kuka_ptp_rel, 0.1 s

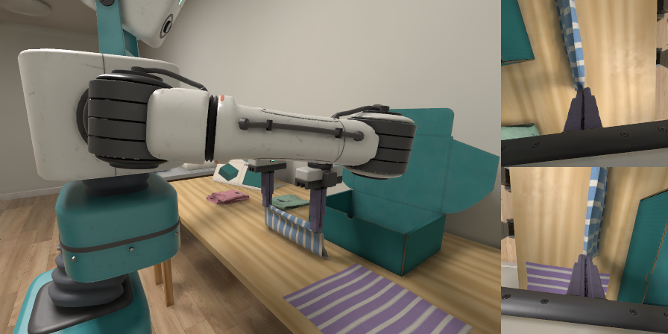R joints 83 24 -86 85 -96 91 -30, 504 -100 107, -1 0 -100, 100 -1 -1, 2. L joints 82 29 -85 88 -97 91 -31, 501 126 107, -1 0 -100, -100 -1 1, 2. Torso joints 374. Base. Camera 3 -558 405, 52 83 -20, 85 -53 0

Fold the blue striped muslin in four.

R: PTP_REL {A1 0.38, A2 -0.51, A3 0.18, A4 -1.21, A5 0.24, A6 0.31, A7 -0.71}
R: GRIP(0.0)
L: PTP_REL {A1 0.36, A2 -0.38, A3 0.20, A4 -1.09, A5 0.23, A6 0.31, A7 -0.72}
L: GRIP(0.0)
